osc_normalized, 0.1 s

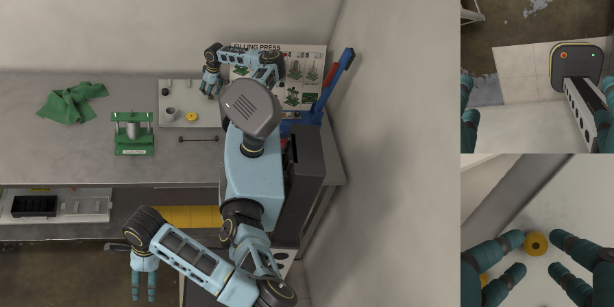R 161 -669 47, 0 1 -100, 62 78 1, 22, tips 19 -19 131, 19 19 131, -19 19 131, -19 -19 131. L 302 341 391, 0 0 -100, -1 -100 0, 112, tips 19 66 131, 19 -66 131, -19 -66 131, -19 66 131. Base. Camera 203 808 1450, -7 -63 -78, -99 -1 10

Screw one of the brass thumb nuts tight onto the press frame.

[-0.001, 0.001, -0.003, -0.001, 0.011, -0.005, 0.60, 0.000, 0.000, 0.000, 0.000, 0.000, 0.000, 0.000, 0.000, 0.000, 0.000, 0.000, 0.000, 0.000, 0.000, 0.000, 0.000, 0.000, 0.000, -1.00, 0.000, 0.000, 0.000, 0.000, 0.000, 0.000, 0.000, 0.000, 0.000, 0.000, 0.000, 0.000, 0.000, 0.000, 0.000]
